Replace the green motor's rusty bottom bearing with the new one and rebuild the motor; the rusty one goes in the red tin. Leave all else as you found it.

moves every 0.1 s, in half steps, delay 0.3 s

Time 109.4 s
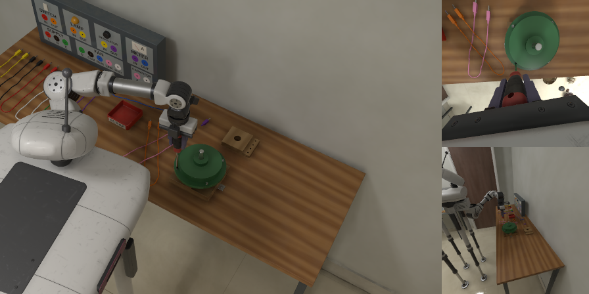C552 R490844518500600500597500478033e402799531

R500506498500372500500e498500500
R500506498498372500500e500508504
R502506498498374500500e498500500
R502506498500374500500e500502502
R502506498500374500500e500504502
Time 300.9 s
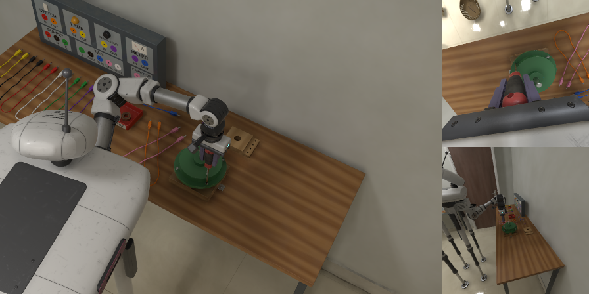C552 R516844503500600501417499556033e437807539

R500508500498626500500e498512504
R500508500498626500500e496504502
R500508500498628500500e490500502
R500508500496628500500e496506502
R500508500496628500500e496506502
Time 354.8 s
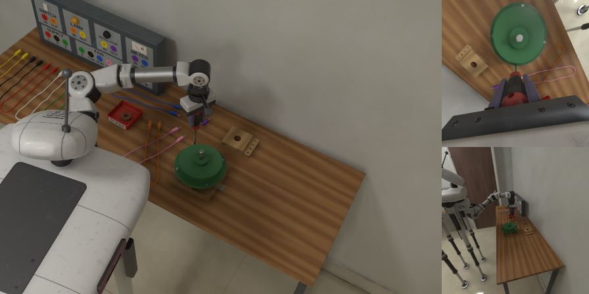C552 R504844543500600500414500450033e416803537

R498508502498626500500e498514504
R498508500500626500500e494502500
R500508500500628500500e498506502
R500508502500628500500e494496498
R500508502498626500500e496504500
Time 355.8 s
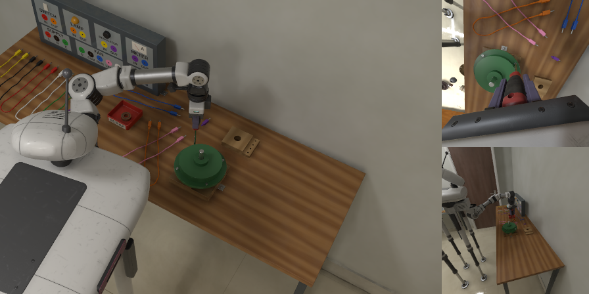C552 R503844543500600500512500599033e417808538

R500508502498626500500e498500500
R502508502500628500500e500506502
R502508500500626500500e500496498
R502508500500618500500e504504502
R500508502500578500500e500506502
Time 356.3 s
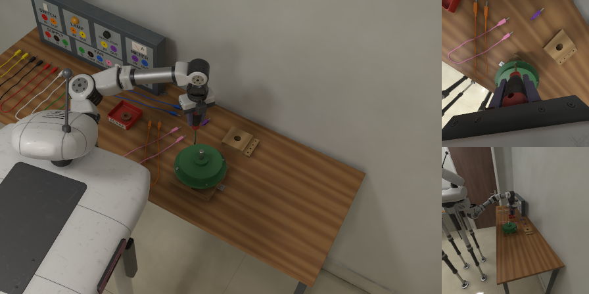C552 R503844544500600500594500533033e416809538

hold
hold
hold
R500498500500506502500
R500492500500500502500
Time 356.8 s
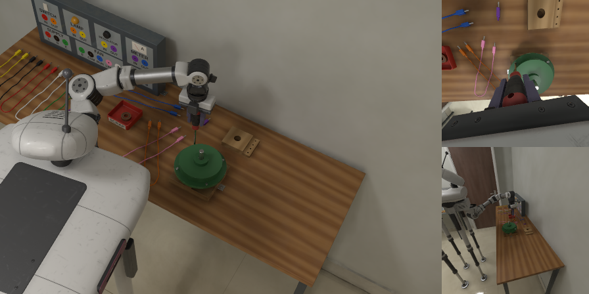C552 R504844544501600500595500467033e417809538

R500490500500456500500
R498492500500408500500
R498498500500382500500
R500500498500376500500
R500500498498374500500e494470486
R498498498500376498500e496484492
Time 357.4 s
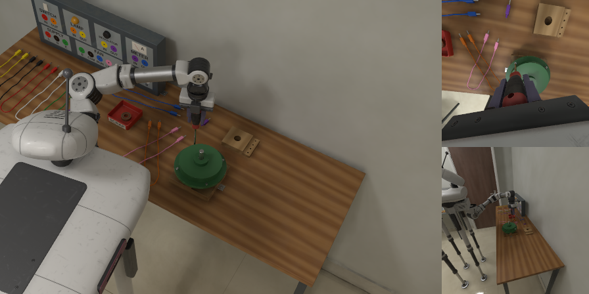C552 R504843544500600500600500497033e416805537

R500500500500376500500e498504502
R500500498500376500500e500500500
R502500498500374500500e500500500
R500500498500374500500e500496498
R500500498500376500500e500504502
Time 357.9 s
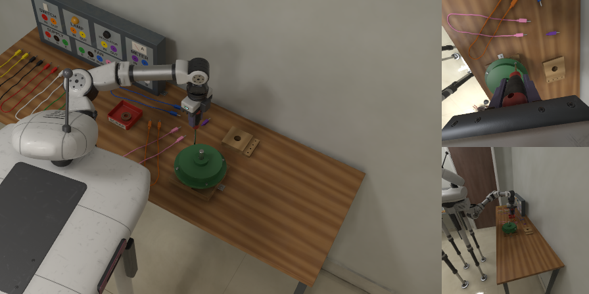C552 R503843543500600500547500588033e415800535

R500500500500376500500e500494498
R502498500500374500500e500500500
R502498500500374500500e502500500
R502500500500376500500e502506502
R502500500500376500500e502496498
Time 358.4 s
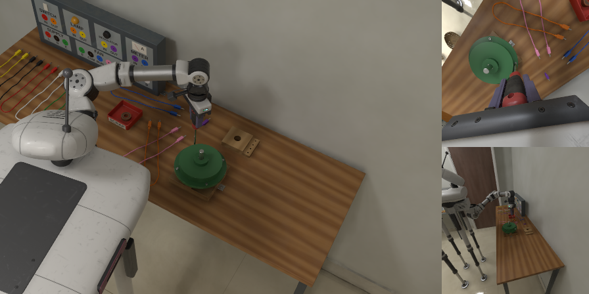C552 R504843543500600500441500581033e415799534

R502500500500374500500e502498500
R502500502500374500500e502502502
R500500502500376500500e500500500
R500500502500378500500
R500500500500394500500e498488494
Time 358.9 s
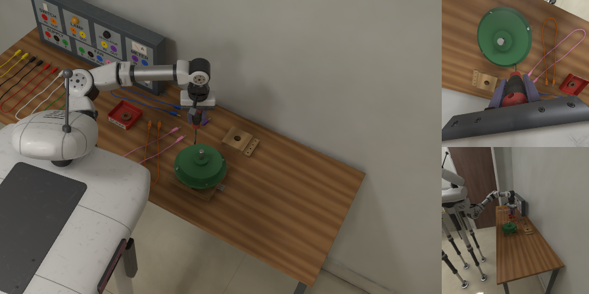C552 R504843543500600500402500482033e416799534

R500504500500418500500e500508504
R500514500498454500500
R500518500498488500500
R500512500500526500500
R500512500500560500500
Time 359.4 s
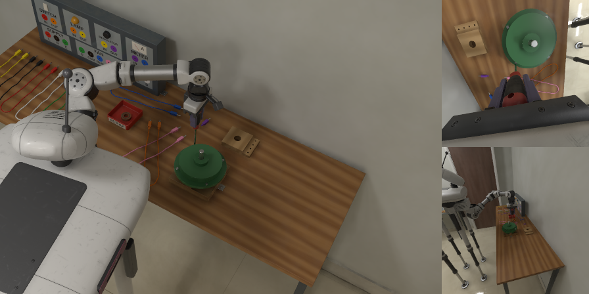C552 R504843543500600500459500409033e416798534

R500512500500590500500
R500512500500610500500
R500512500500618500500e500530512
R500510500500620500500e500532512
R498510500500620500500e502538514
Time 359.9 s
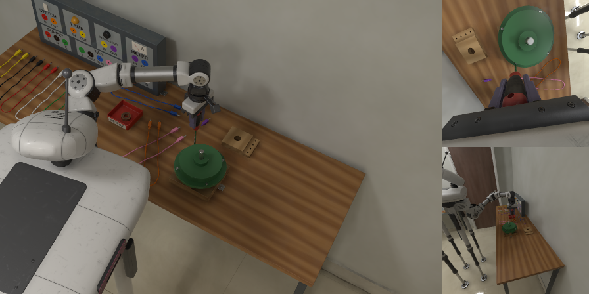C552 R504844543500600500435500424033e416802536

R498510502498620500500e498518506
R498510502498622500500e496510502
R500510500500622500500e496502500
R500510500500620500500e496502500
R500510502500620500500e496506502
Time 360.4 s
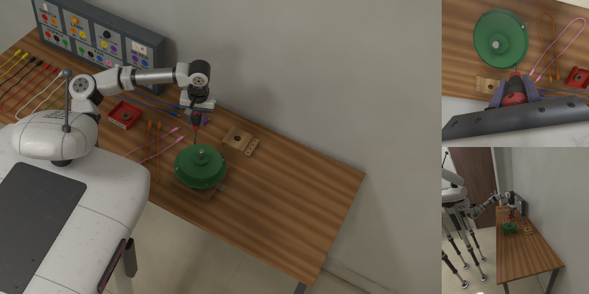C552 R504844543500600500402500519033e417808538

R498510502498620500500e494504500
R500510502498622500500e498508502
R500510502500622500500e498502500
R500510502500622500500e498508502
R500510502498620500500e496500500
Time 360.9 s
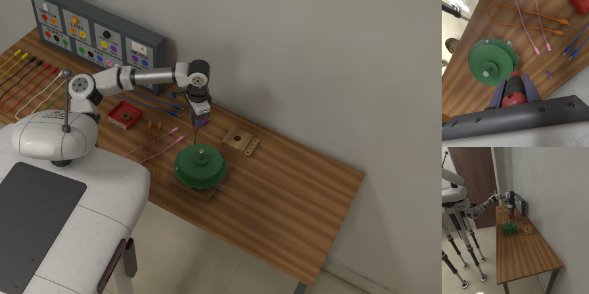C552 R504844543500600500468500595033e417808538

R500510502498620500500e500506502
R500510502500622500500e500514504
R500510500500622500500e498504500
R502510502500622500500e500506502
R502510502500616500500e500498500
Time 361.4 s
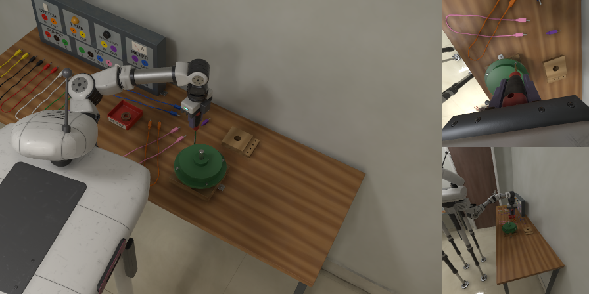C552 R503844543500600500567500575033e416808538

R502510502500578502500e498492498
R500502500500476500500e500506502
hold
hold
hold
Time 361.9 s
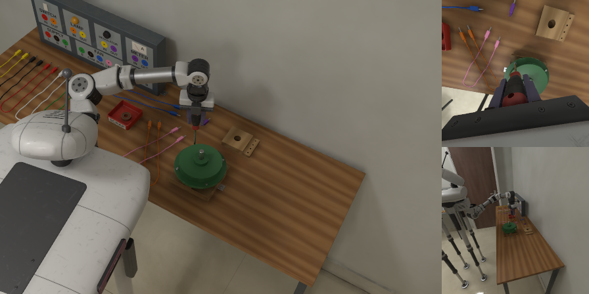C552 R504844544500600500600500492033e416807538

hold
R500484502500498500500
R500464500500494500500
R498442496500480500500
R494422488502460498500
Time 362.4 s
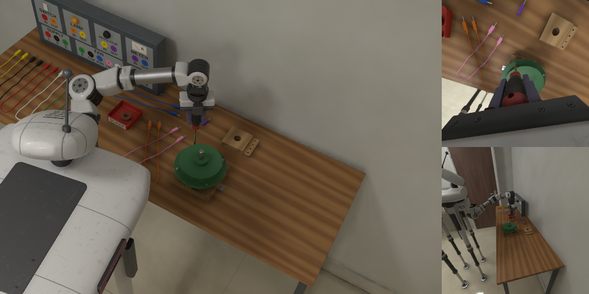C552 R504844544500600500599500512033e416809538

R490446480502434500500
R492486482500410502500
R488498478498396502500
R485498474498390500500e480476484
R485500474500388498500e482490490
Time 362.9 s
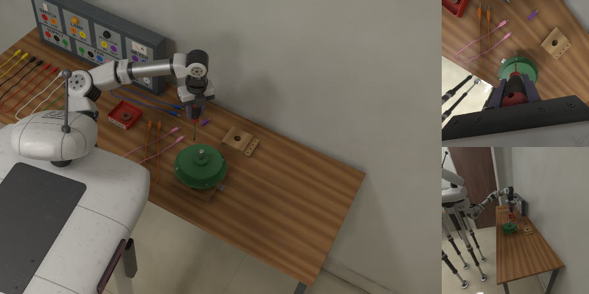C552 R503833541501600501589499546033e416801536

R487502476500386500500e484500496
R487500474498386500500e488500496
R487500472498386500500e488502498
R487500474500388500500e488502498
R487500474500388500500e488502498
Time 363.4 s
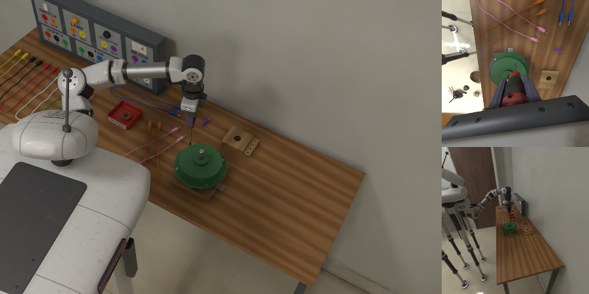C552 R499833535500600501509499600033e412795532

R485500476500386500500e488498496
R485498474498386500500e488500496
R487498474498386500500e488498494
R487500474500386500500e490496494
R487500474500386502500e490494494
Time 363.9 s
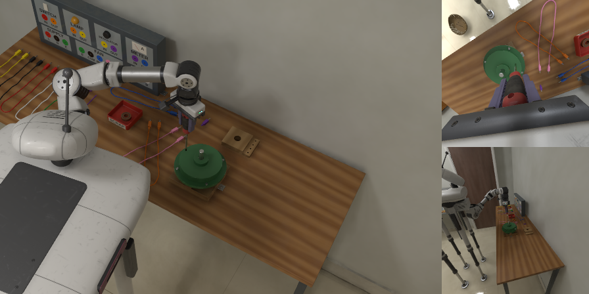C552 R496833528500600501420500561033e408795531

R487500474500386502500e490500498
R487500474498388500500e492506500
R487500476500390500500e486494492
R488506478500404500500e484478480
R492512484500426500500e483470476
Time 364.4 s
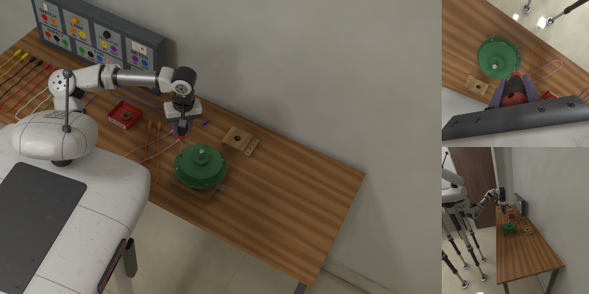C552 R492833521500600500407500464033e406795530

R496518490498458500500
R498516498
R500510500500498500500
hold
hold
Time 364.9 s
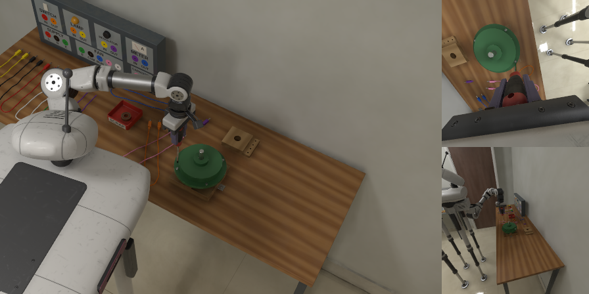C552 R490836517500600500447500415033e402791526

hold
R500500500
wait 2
R500512500
R498522500
R498528500
R500524500
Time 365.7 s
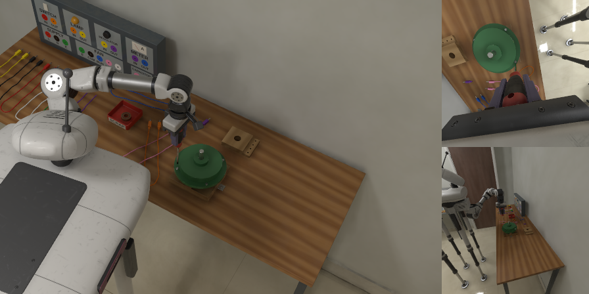C552 R490837517500600500447500415033e402791526

R500520500
R500514500
R500510500
R500510500500506500500
R500510500500546500500e506534520
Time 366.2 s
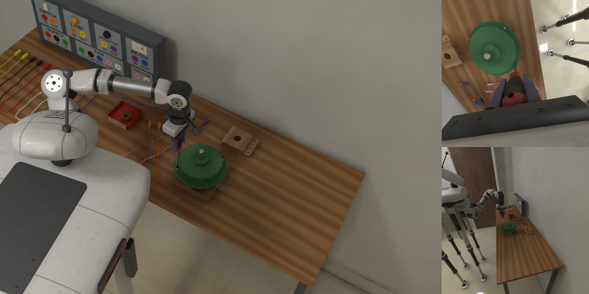C552 R490843517500600500447500415033e401793527

R500510500500592500500e511558534
R500508500500616500500e517568538
R498508500500620500500e517570536
R498508500500620500500e508542520
R498508500500620500500e502520508
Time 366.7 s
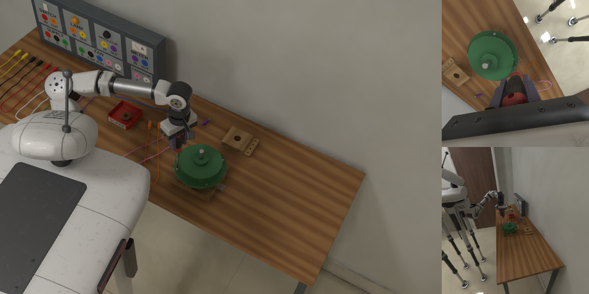C552 R490843517500600500423500436033e402798531

R498508500500620500500e498508502
R500508500500620500500e498508502
R500508502500622500500e500510504
R500508502500622500500e498506502
R500508502500620500500e494500498
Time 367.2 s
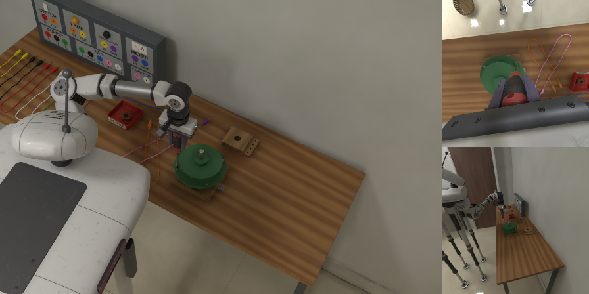C552 R490843517500600501411500546033e404807535

R500508502500620500500e494502498
R500508502498620500500e496508502
R500508502498622500500e494498498
R500508502500622500500e494498498
R500508500500620498500e498510502
